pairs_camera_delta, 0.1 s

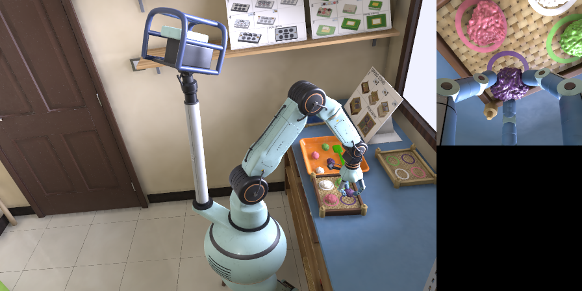R 580 203 1481, 14 80 59, 87 -38 31, 36, tips 0 -26 146, 23 13 146, -23 13 146. Base. Camera 1181, -14 -80 -58

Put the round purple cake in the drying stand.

position x=+2 y=+6 z=+1 rotation rx=-0.2 ry=+0.2 rz=+0.3 grip=-15 thumb thumb_x=+0 thumb_y=+2 thumb_z=-1 index index_x=-2 index_y=-1 index_z=-1 middle middle_x=+3 middle_y=-1 middle_z=-1 | base forward=+0 left=+0 turn_left=+0.0
